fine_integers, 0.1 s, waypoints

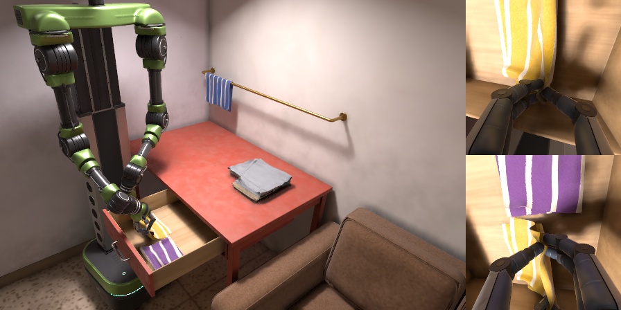R 387 -95 706, 2 18 -98, -15 -97 -18, 0, tips 0 -6 142, 12 8 145, -12 9 145. L 235 -73 706, 3 19 -98, -14 -97 -19, 0, tips 0 5 141, 12 -8 145, -12 -8 144. Base. Camera 1438 -713 1747, -58 67 -47, 74 67 4
38714,-9535,70604,-29520,2201,-88,0,0,-647,14198,1151,790,14495,-1152,887,14511,23452,-7311,70594,-29415,2162,-197,0,0,510,14145,1152,-789,14476,-1151,-838,14437,0,0,0

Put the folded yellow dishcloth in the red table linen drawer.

38609,-11653,68604,-29957,2233,-140,0,0,842,13395,1151,-517,13865,-1152,-509,13894,23347,-9430,68594,-29884,2186,-193,42,0,-806,13431,1152,485,13855,-1151,449,13826,0,-1,-9
